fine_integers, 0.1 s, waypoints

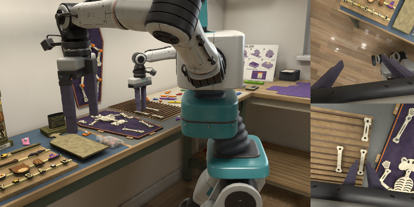R 395 -406 41, 1 0 -100, 51 86 0, 27. L 360 362 237, 0 0 -100, 0 -100 0, 128. Base. Camera 31 1057 478, 19 -95 -27, -98 -18 -4
39515,-40583,4050,8334,30235,50,2695,35992,36227,23743,31410,25,10,12800,0,0,0

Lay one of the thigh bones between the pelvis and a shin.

39521,-40705,3743,8522,30207,22,2695,36060,36182,23775,31416,24,8,12800,7,-2,-4
